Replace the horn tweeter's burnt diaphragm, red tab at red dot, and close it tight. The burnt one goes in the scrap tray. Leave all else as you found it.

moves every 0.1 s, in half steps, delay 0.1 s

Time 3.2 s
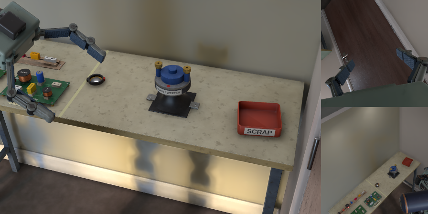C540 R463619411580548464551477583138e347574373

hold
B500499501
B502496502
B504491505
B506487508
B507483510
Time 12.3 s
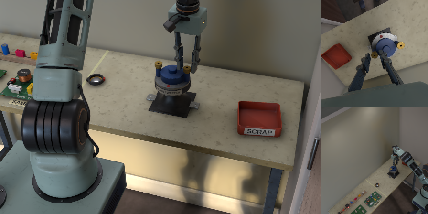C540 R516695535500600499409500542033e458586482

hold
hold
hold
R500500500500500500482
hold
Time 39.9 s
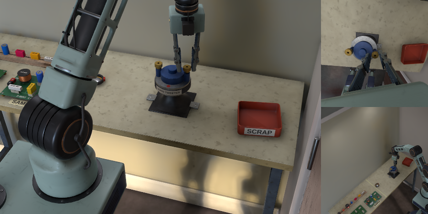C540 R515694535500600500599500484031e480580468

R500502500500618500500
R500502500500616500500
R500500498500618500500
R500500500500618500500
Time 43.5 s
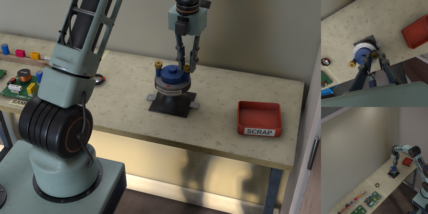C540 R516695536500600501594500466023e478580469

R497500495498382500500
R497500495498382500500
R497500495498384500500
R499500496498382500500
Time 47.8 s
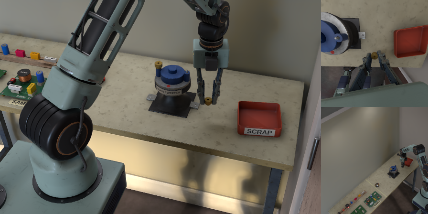C540 R530713514500600499598500479023e490584465

R502548500500570500500
R500544500500546498500
R498542500500522498500
R498536500500506500500
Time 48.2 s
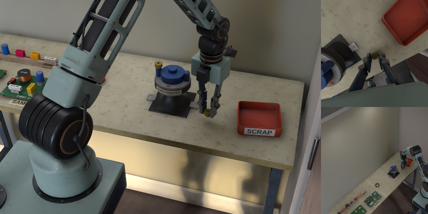C540 R531723514500600499578499438023e490589471

R502522500
hold
hold
hold
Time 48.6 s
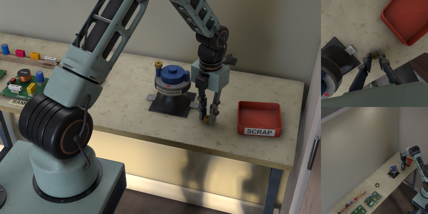C540 R531727514500600499578499437023e491591472

hold
R500504500
R500508500
R500510500
R500510500
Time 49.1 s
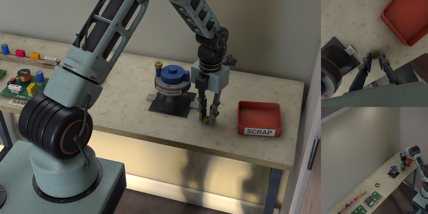C540 R531728514500600499578500437023e492592473

R500500500
hold
hold
hold
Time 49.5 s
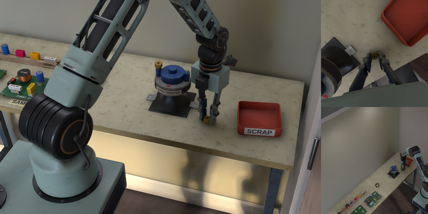C540 R531728514500600499578499437023e492592473

hold
hold
R498500500500500500513
hold
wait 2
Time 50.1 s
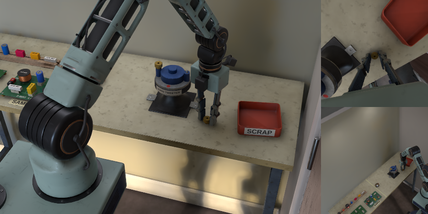C540 R531728514500600499578499437036e492592473

hold
hold
R500478500500502500509
R500452500500510500500
R500430500500540500500
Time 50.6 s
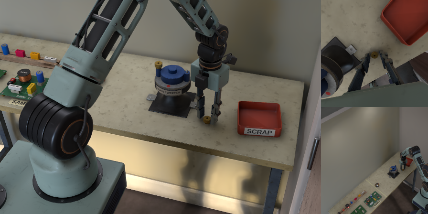C540 R531723514500600499576500435044e490589471

R498420500500574500500
R493412505500592500500
R489410508500596500500
R484410514500600500500
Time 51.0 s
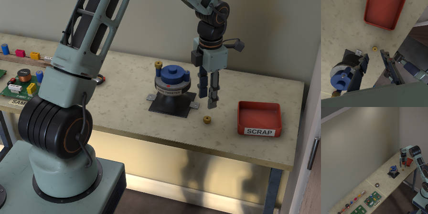C540 R529705515500600500523500403045e479580468

R475414518500600500500
R461424528498600500500
R449440540498600500500
R437466551500602500500
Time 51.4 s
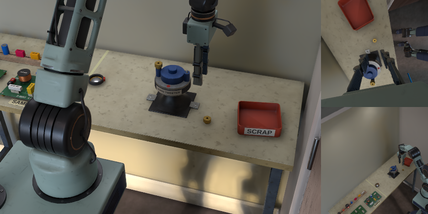C540 R523689520500600499458499409045e470576468

R429488553500602500500
R426498555498600500500
R426500557500598500500
R428502555500594500500
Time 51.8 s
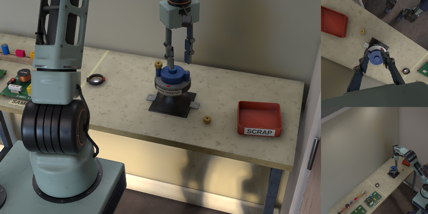C540 R505686533500600499404500472045e454577474

R434502548500588500500
R451500539500568500500
R468500525500546500500
R484500512500524500500
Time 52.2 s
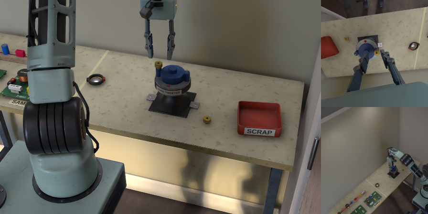C540 R494686541500600499403500523045e445581479

hold
hold
hold
R502520500502500500488
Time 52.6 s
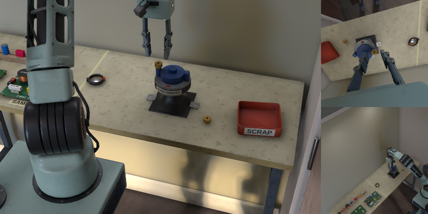C540 R494686542500600499404500527045e445581479

R504540501
R504544499
R502536498
R500520500
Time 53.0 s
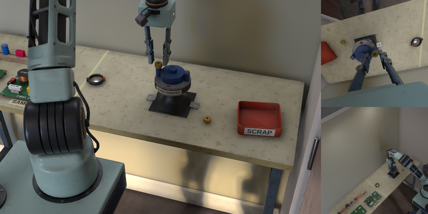C540 R494694542500600499404500527033e445584481

hold
hold
hold
R500500500500500500481
hold
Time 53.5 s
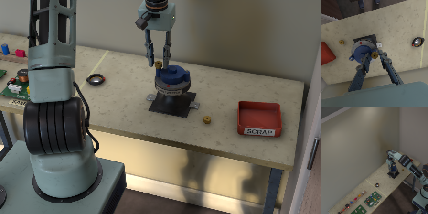C540 R494695542500600500404500527031e445584482

hold
hold
hold
hold
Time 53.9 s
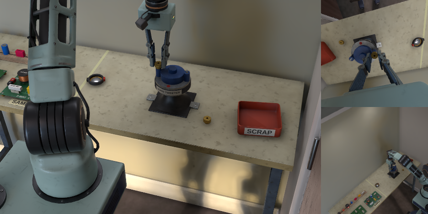C540 R494695542500600500404500527023e446584482

hold
hold
R500498498500494500500
R500498498500484500500
R500498498500454500500
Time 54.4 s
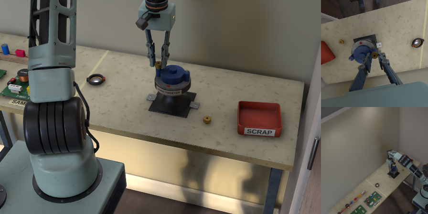C540 R494695542500600500403500524023e446584482

R500498498500416500500
R500498498500390500500
R500500498500384500500
R500500498500382500500
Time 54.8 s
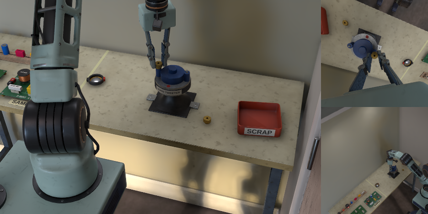C540 R494695542500600500413499451023e452581479

R500500498500382500500
R500498498500384500500
R500498498500382502500
R500500498500382502500
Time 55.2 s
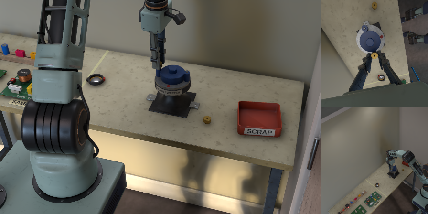C540 R494695542500600499484499401023e458580476

R500500498500382502500
R500500498500382502500
R500500498500384502500
R500500498500384502500
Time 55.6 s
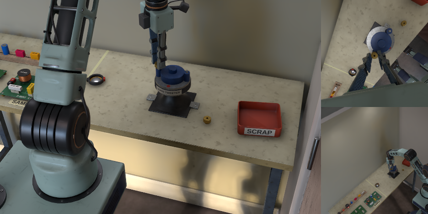C540 R494695542500600500566500425023e465579473

R500500498500382502500
R500500498500384502500
R500500498500382502500
R500500498500384502500
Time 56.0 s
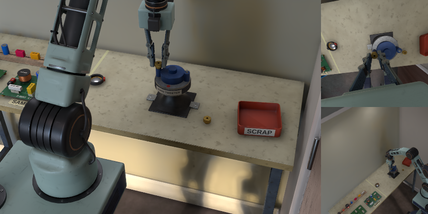C540 R494695542500600500600500504023e471579471

R500500498500384502500
R500500498500384502500
R500500498500384502500
R500500498500382502500
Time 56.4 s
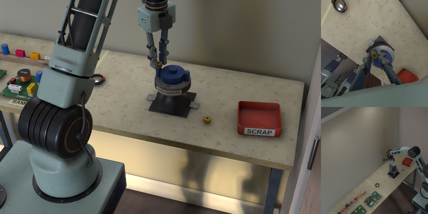C540 R494695542500600500560500580023e478579468

R500500498500384502500
R500500498500382500500
R500500498498384500500
R500500498498384500500
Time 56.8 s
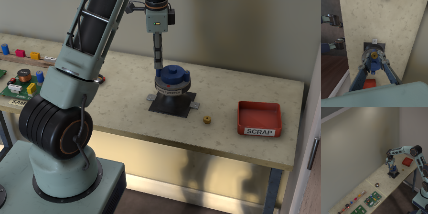C540 R494695542500600500477500597023e485581466

R500500498500382500500
R500500498498382500500
R500500498498382500500
R500500498500410500500
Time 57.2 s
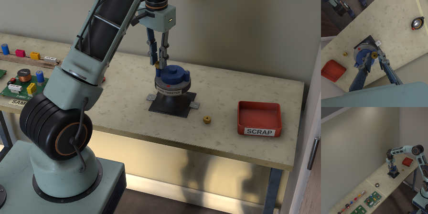C540 R494695542499600500410500544023e492584464

R500500498498456500500
R500500500498488500500
hold
hold
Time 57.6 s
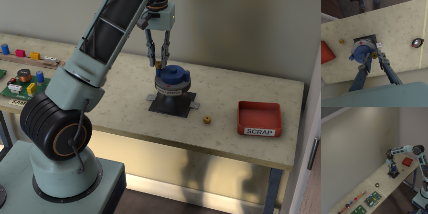C540 R494695542499600500403499525023e494585464

R500500498500512500510
R500500498500530500507
R500500498498566500500
R500500502498600500500
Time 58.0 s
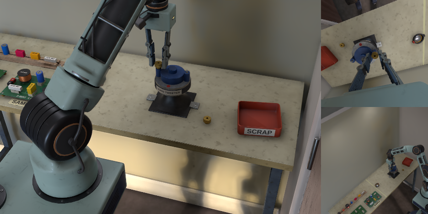C540 R494695542499600500413500549030e491584464

R498500502500612500500
R500500500500616498500
R500500500500616500500
R500498502500616500500
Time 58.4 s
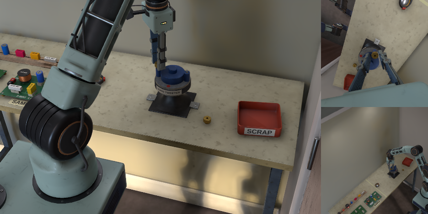C540 R494695542499600500470500595030e486582466

R500498500500618500500
R500500500498616500500
R500500500498618500500
R500500500500618500500
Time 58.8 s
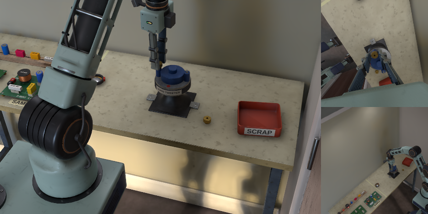C540 R494695542499600499564501577030e477580469

R500500500500618498500
R500500500498618500500
R500500502500616500500
R500500500500618500500
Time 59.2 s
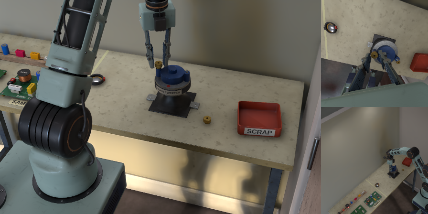C540 R494695542499600500600501499030e471579471

R500500498500618500500
R500500500498618500500
R500500500498616500500
R500500500500616500500
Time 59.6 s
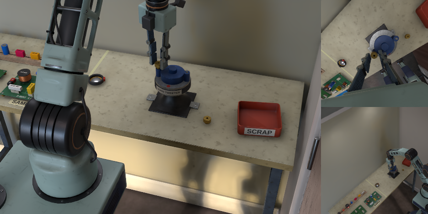C540 R494695542499600499563500422030e464579474

R500500500500618500500
R500500500498616500500
R500500500498614500500
R500500500500616498500
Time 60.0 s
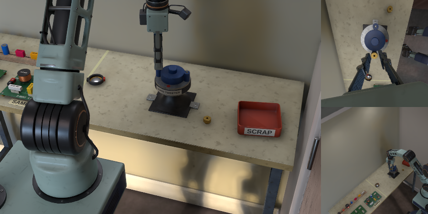C540 R494695542499600499480499402030e458580476

R500500500500618498500
R498500500500616500500
R500500500500618500500
R500500498498618500500
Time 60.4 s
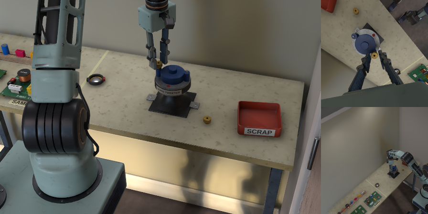C540 R494695542499600500417499444030e453581478

R500502500498618500500
R500500502500610500500
R500500500500568500500
hold
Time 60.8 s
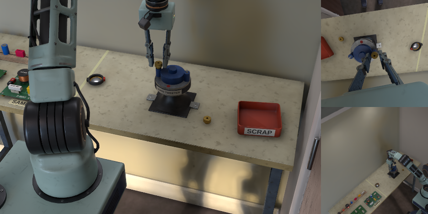C540 R494695542499600500403499526030e445584482

hold
R500500500500500500500
R500500500
R500500500500498500487
R500500500500488500500
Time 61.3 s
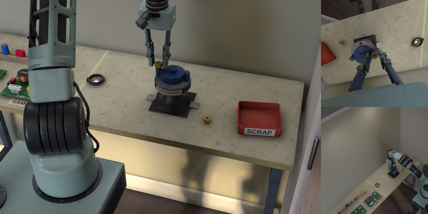C540 R494695542499600500404499527030e445584482

R500500500500472500500
R500500500500436500500
R500500500500402500500
R500500500500386500500
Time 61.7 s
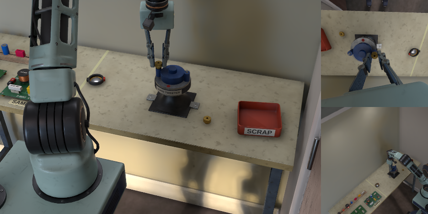C540 R494695542499600499402499481023e449583480

R500500500500384500490
R500500500502382500500
R500500500502382500500
R500500500502382500500
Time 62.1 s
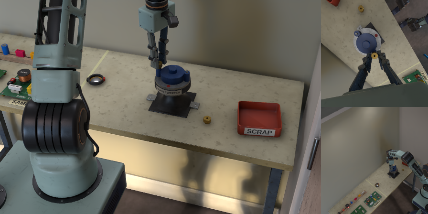C540 R494695542500600499443499418023e454581478

R500500500502382502500
R500500498502384502500
R498500498502382502500
R498500498500384500500
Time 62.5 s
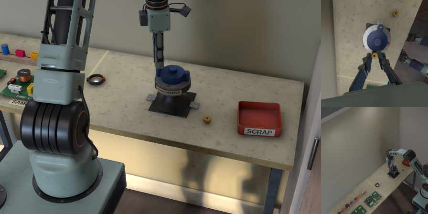C540 R494695542500600499538499408023e462579474

R498500498500384502500
R500500498500382502500
R500500498500382502500
R501500496500384502500
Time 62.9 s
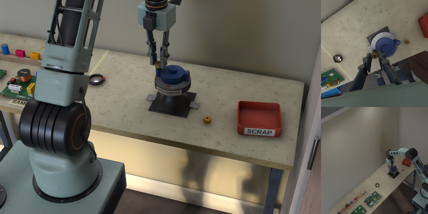C540 R494695542500600500596500471023e468579472

R501500496500384502500
R501500496500382502500
R501500496500384502500
R501500496500382502500
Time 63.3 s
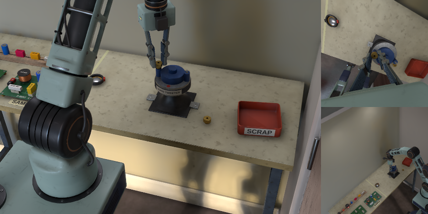C540 R494695542500600500583500555023e475579469

R503500496498382502500
R502500498498382502500
R502500498498382502500
R502502498498384502500
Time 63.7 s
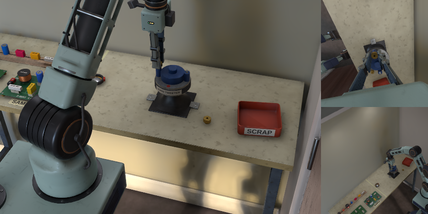C540 R493695542500600500509500600023e482580467

R502502498498384500500
R502502498498382500500
R502502498498382500500
R502502500498384500500
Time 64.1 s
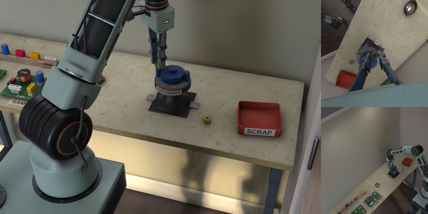C540 R494695542499600500429499570023e489582465

R502502500498392500500
R502502500498432500500
R502502500498474500500
hold
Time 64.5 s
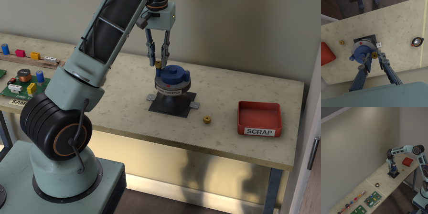C540 R494695542499600500403499525023e493585464

hold
R500502500500512500510
R500502500500530500507
R500502500498566500500
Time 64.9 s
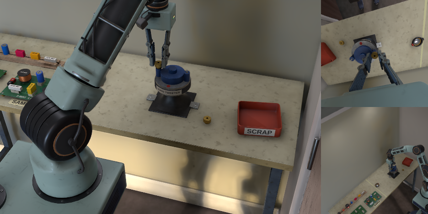C540 R494695542499600500406499534033e493584464

R500500500498600500500
R500498502500616498500
R500498500500618498500
R498500500500616500500
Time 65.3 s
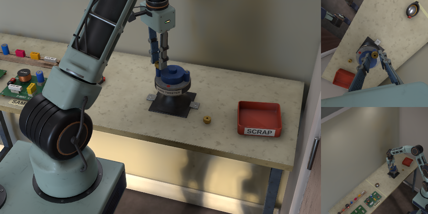C540 R494695542499600500460500592030e486581466

R500500500500618500500
R500500500498618500500
R500500500498616500500
R500500502500618500500
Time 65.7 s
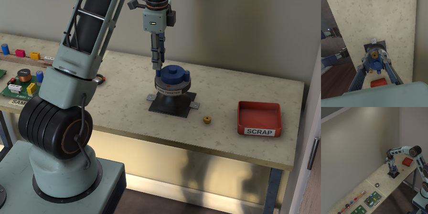C540 R494695542499600499546501589030e479580468

R500500500500616500500
R500500500500618500500
R500500500498616500500
R498498500498618500500
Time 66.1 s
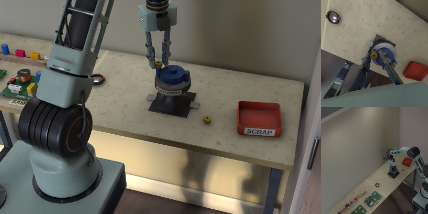C540 R494695542499600500598501521030e472579471

R500498500500618498500
R500500500500616498500
R500500500500618500500
R500502500500616500500
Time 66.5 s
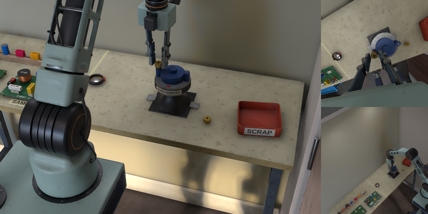C540 R494695542499600500578500438030e465578473

R500500500498618500500
R500500500498618500500
R500500500500618500500
R500500500500616500500
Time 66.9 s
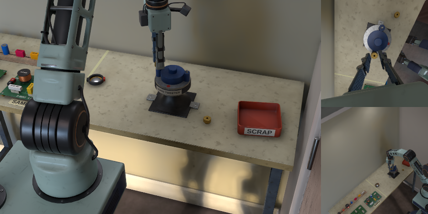C540 R494695542499600499501499400030e459579476

R500500500500618500500
R500502500500616500500
R500500500500616500500
R500500500498616500500
